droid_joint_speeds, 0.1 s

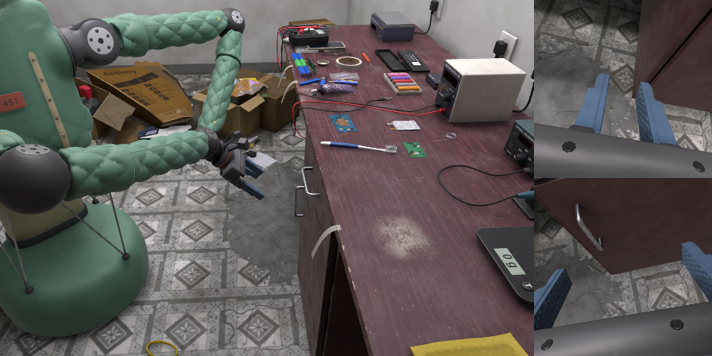R joints 90 -4 -111 103 -147 58 -91, 613 395 571, 53 51 -68, 69 -72 0, 110. L joints 22 88 -74 137 -6 -82 125, 446 553 449, 58 55 -60, 70 -72 1, 28. Torso joints 354. Camera 1282 -318 1298, -54 60 -59, 75 67 0

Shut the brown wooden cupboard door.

done
